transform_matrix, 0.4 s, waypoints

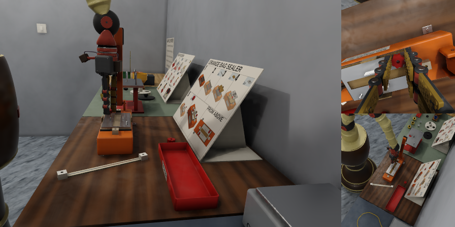R 471 -116 92, 0 0 -100, 58 82 0, 23. Base. Camera 242 -908 312, 50 82 -28, 86 -51 5
matrix: -0.816 0.578 -0.004 0.471 0.578 0.816 0.003 -0.116 0.005 0.000 -1.000 0.092; gripper: 0.023
base: 0.000 0.000 0.000

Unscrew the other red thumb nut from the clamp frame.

matrix: -0.963 -0.269 -0.006 0.471 -0.269 0.963 -0.002 -0.116 0.006 0.000 -1.000 0.092; gripper: 0.018
